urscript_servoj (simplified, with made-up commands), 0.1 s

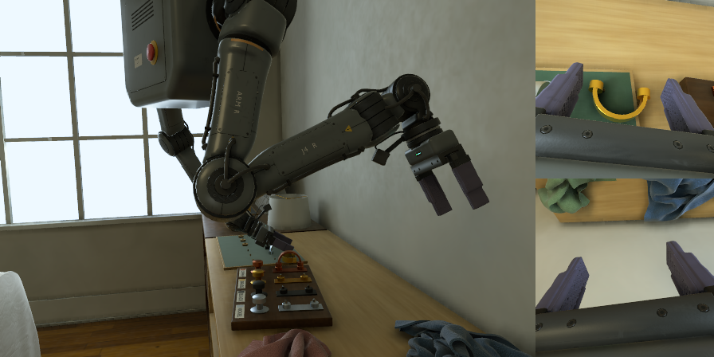R joints -24 5 30 139 -1 -99 1, 285 -480 327, 21 -39 -90, 42 86 -28, 94. L joints 29 45 -91 61 26 16 -115, 504 288 64, 71 -51 -48, -58 -82 1, 94. Torso joints 604. Base. Camera -396 -874 448, 57 81 -9, 82 -58 -3
right: servoj([-0.4205, 0.0844, 0.5258, 2.4201, -0.0155, -1.7193, 0.0099])
right: rq_move(0)
left: servoj([0.5017, 0.7879, -1.5958, 1.0725, 0.4462, 0.2751, -2.0130])
left: rq_move(0)
set_torso([0.604])
set_base([0.000, 0.000, 0.0000])

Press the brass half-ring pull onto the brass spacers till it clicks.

right: servoj([-0.4198, 0.0834, 0.5260, 2.4200, -0.0152, -1.7194, 0.0089])
left: servoj([0.5006, 0.7810, -1.5950, 1.0605, 0.4475, 0.2815, -2.0124])
set_base([0.000, 0.000, -0.0001])
